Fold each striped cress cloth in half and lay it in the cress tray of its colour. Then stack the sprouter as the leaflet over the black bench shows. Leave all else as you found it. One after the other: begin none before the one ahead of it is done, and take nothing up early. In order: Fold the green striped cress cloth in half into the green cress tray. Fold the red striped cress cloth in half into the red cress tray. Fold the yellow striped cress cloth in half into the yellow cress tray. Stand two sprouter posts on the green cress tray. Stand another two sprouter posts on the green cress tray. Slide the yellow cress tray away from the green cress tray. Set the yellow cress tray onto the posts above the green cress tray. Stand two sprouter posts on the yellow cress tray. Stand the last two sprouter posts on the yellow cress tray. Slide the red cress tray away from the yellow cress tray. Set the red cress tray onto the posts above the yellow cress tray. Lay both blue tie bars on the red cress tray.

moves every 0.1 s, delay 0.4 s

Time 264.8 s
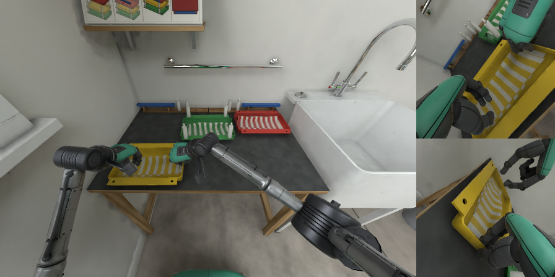C543 R478627346500591542400499501000t515536625i524549625m505550625r490542556l478542551e566591276 L434611330483598507478503403016t515466622i523436624m506436624r490460564l479460557e425608232 E500533

R522500500t502518494i498493497m499494496 L510500503501509501500t500501500
R521501500t502519493i498492497m499493496 L510499504501509501500
R521501500t502520493 L510499504502509501500
R520501500 L510499504502510501500
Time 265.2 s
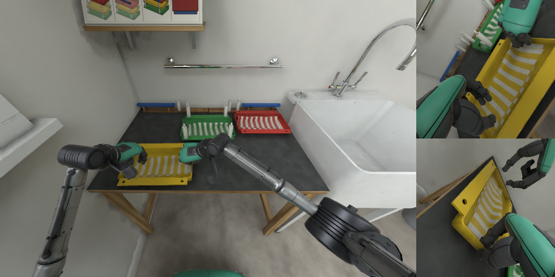C543 R487627345500591542400500501000t515536625i523548625m507549625r490543556l478542551e573591274 L438611331483598511465505407025t515473624i523433626m506433626r490460566l479461560e424607233 E500533

R520501500 L509500503502510501500
R520501500 L510500504502511501500
R519501500 L510500504502511502500
R519501500 L509500504501512502500
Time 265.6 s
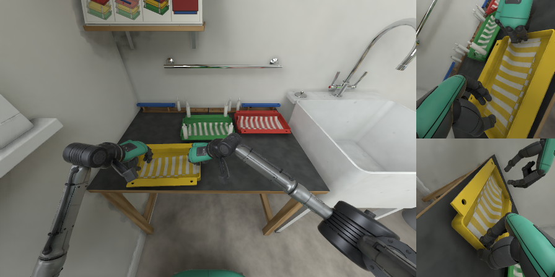C543 R495627345500591542400500501000t515536625i524548625m507549625r490543556l478542551e580591272 L442611333483597515453506412026t515474624i523433626m506432626r490460566l479461560e422607234 E500533

R519501500 L509500503502512502500
R519501500 L509500504502512501500
R518501500 L510501504502512501500
R518501500 L509501504502512501500e499498506
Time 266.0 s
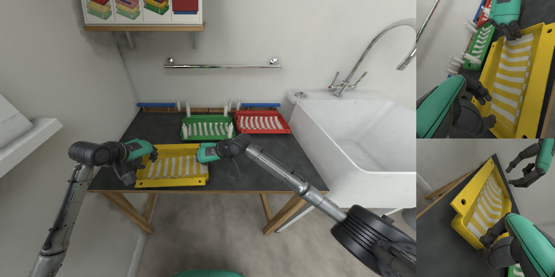C543 R503627345500591542400500501000t515536625i524548625m508549625r490543556l478542551e585590269 L446611335483596520439506421026t515474624i523433626m506432626r490460566l479461560e420606236 E500533

R517501500 L509501504502512502500
R518501500 L509501504502512502500
R517501500 L509501504502512502500
R517501500 L509501504502512501500
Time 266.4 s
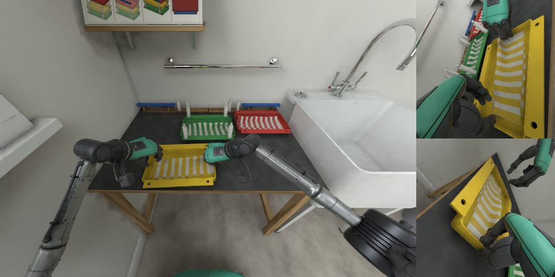C543 R510627345500591542400500501000t515536625i524548625m508549625r490543556l478542551e590589267 L450611336485596525426506432026t515474624i523433626m506432626r490460566l479461560e418605238 E500533

R516501500 L509501505502512501500
R517501501 L509501505502512502500
R516501501 L509502505502512502500
R516501500 L509502504502512501500
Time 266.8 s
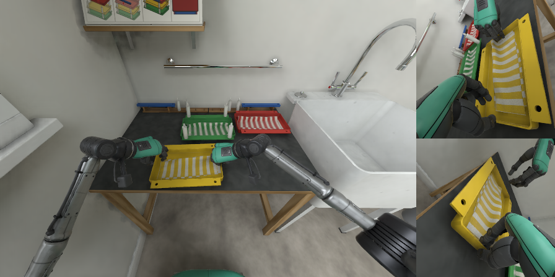C543 R517627345500591542400500501000t515536625i524548625m508549625r490543556l478542551e595588265 L453612338487594530416506446026t515474624i523433626m506432626r490460566l479461560e417604241 E500533

R515502500 L509502504502512501500
R515502500 L508501505502512502500
R515501500 L508502505502512502500
R515502500 L509503505501512502500
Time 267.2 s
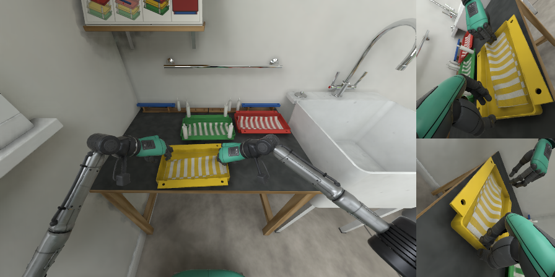C543 R524627345500591542400500501000t515536625i524548625m508549625r490543556l478542551e599587262 L457612340490593535408505462026t515474624i523433626m506432626r490460566l479461560e416602244 E500533

R514502500 L509503505501512501500
R513502500 L509502505502511501500
R513502500 L507502505502511501500
R511502500 L507502504502510502500
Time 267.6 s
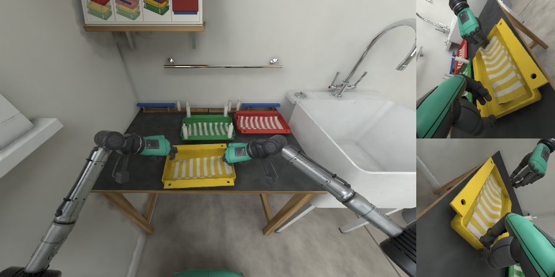C543 R530627345500591542400500501000t515536625i524548625m508549625r490543556l478542551e602585260 L461613342494592539403503478026t515474624i523433626m506432626r490460566l479461560e415601248 E500533

R509502501 L506502504501509501500
R507502501 L505502503501506501500
hold
hold
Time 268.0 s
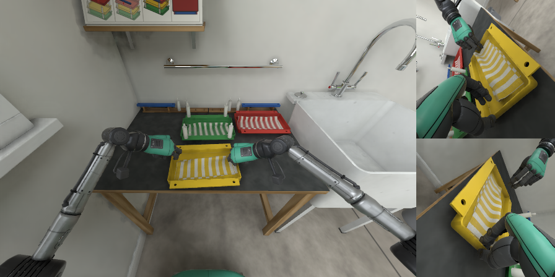C543 R535627345500591542400500501000t515536625i524548625m508549625r490543556l478542551e605584258 L464614344499591541400501494026t515474624i523433626m506432626r490460566l479461560e416599252 E500533

hold
L501502497t500498500i500502500m500501500
L502505495500499500500t500492499i500504499m500504499r500500499l500500499e503505493
L503507493500498500500t500498500i500502500m500501500r499500500l501500500
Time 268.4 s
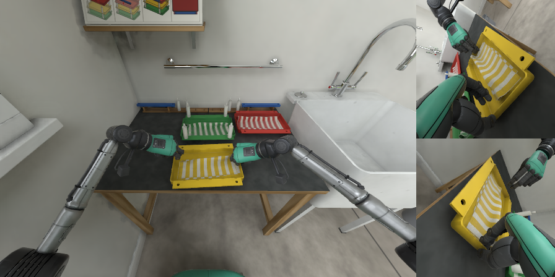C543 R537627345500591542400500501000t515536625i524548625m508550625r490543556l478542551e606583258 L466615345500591542400500501026t515474624i523433626m506432626r490460566l479461560e416598255 E500533

L503508493500497500500t500493498i500504499m500504499r500500499l500500499
L503509493500497500500t500502500i500499500m500501500r500500501l500500501
L502510495500497500500i500499500
L501510497
L501511499
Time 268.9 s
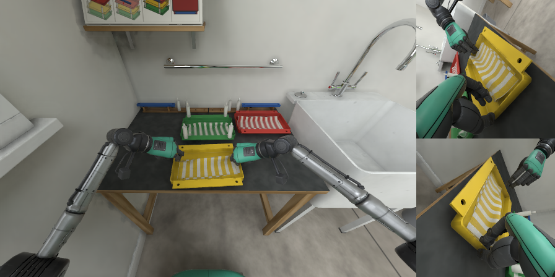C543 R537627345500591542400500501000t515536625i524548625m508550625r490543556l478542551e606583258 L466616344500590543400500500018t515469624i523436625m506435625r490460565l479461559e417600252 E500533

L501510500
L500509500
L500507500
L500506500
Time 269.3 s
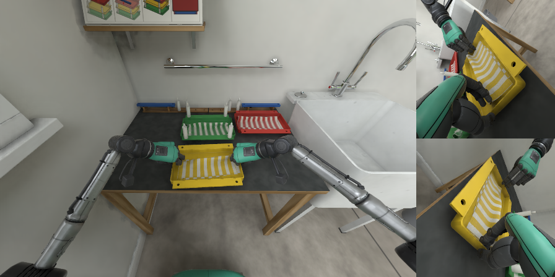C543 R537627345500591542400500501000t515536625i524548625m508550625r490543556l478542551e606583258 L467620342498590543400500496019t515470624i523436625m506436625r490460566l478461560e417601249 E500533

hold
hold
L500501500t500498500i500502500m500502500
Lt500496500i500504500m500504500
